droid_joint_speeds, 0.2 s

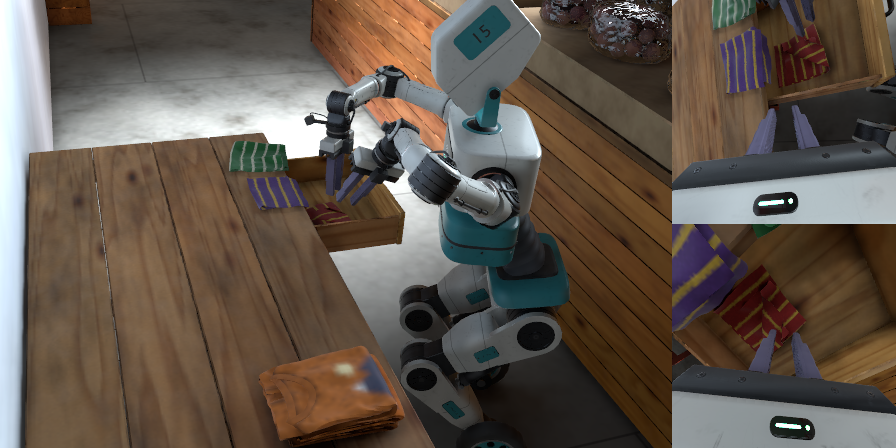R joints 93 39 -85 106 -85 93 -90, 438 -140 760, 1 6 -100, -39 -92 -6, 30. L joints 135 44 -108 136 -86 63 20, 394 87 864, 47 -25 -85, -86 -35 -37, 31. Torso joints 142. Base. Camera 375 1807 1864, 2 -85 -53, -100 -6 6

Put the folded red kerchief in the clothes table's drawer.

[-0.04, -0.19, -0.11, 0.03, -0.11, 0.09, -0.32, 0.76, 0.08, 0.43, 0.03, 0.16, 0.11, 0.12, -0.28, 0.76, 0.000, 0.000, 0.000, 0.00]
